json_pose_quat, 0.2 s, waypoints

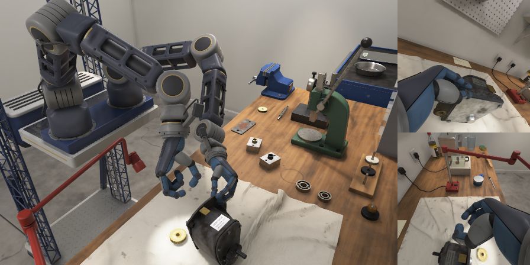R 839 -295 260, 70 1 -71, -32 -89 -33, 6, tips 15 26 90, 15 53 91, 6 37 62, -9 34 55. L 825 -162 138, 11 -95 -28, -98 -15 9, 0, tips 9 -35 104, 17 -45 105, 1 -48 106, -11 -50 104. Camera 1123 -674 704, -48 70 -54, 83 56 -1
{"right": {"position": [0.839, -0.295, 0.260], "rotation": [0.093, -0.898, 0.218, -0.370], "gripper": 0.006, "thumb": [0.015, 0.026, 0.090], "index": [0.015, 0.053, 0.091], "middle": [0.006, 0.037, 0.062], "ring": [-0.009, 0.034, 0.055]}, "left": {"position": [0.825, -0.162, 0.138], "rotation": [0.419, 0.624, -0.501, 0.429], "gripper": 0.000, "thumb": [0.009, -0.035, 0.104], "index": [0.017, -0.045, 0.105], "middle": [0.001, -0.048, 0.106], "ring": [-0.011, -0.050, 0.104]}}

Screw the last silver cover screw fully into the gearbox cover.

{"right": {"position": [0.839, -0.295, 0.261], "rotation": [0.093, -0.898, 0.219, -0.371], "index": [0.015, 0.053, 0.092], "middle": [0.006, 0.037, 0.061]}, "left": {"position": [0.808, -0.164, 0.131], "rotation": [0.388, 0.597, -0.525, 0.466], "thumb": [0.016, -0.073, 0.079], "index": [0.016, -0.027, 0.095], "middle": [0.004, -0.033, 0.097], "ring": [-0.009, -0.037, 0.098]}}
